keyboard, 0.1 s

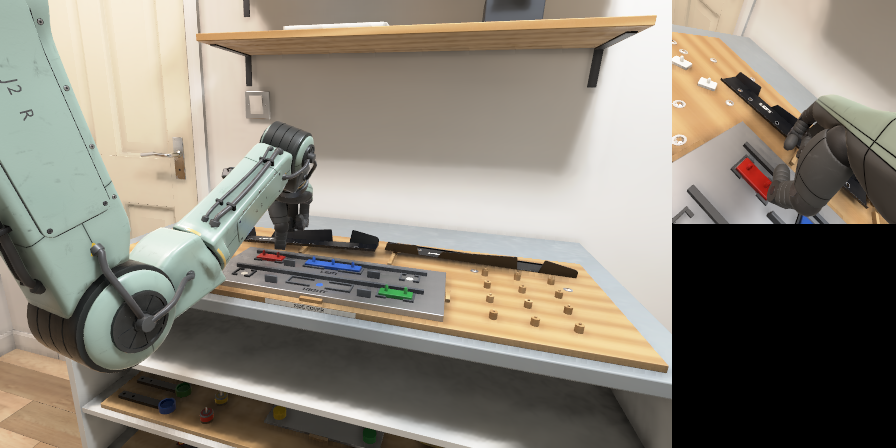R -105 259 766, -5 99 13, 2 -13 99, 13, tips 22 34 129, 23 79 131, 8 52 89, -14 48 79. Base. Camera 312, 1 27 96, 100 -3 0

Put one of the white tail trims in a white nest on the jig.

> a19 w11 q3 x1
